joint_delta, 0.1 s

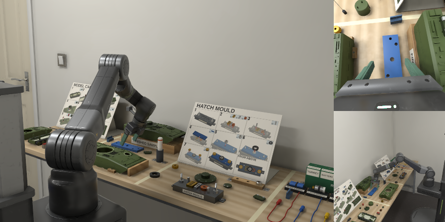R joints -30 67 45 33 59 98, 662 403 45, -6 50 -86, 99 12 0, 88. Torso joints 465. Base. Camera -489 -840 593, 74 64 -22, 66 -75 2

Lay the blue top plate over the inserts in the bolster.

R493518491503488501500 B500500500
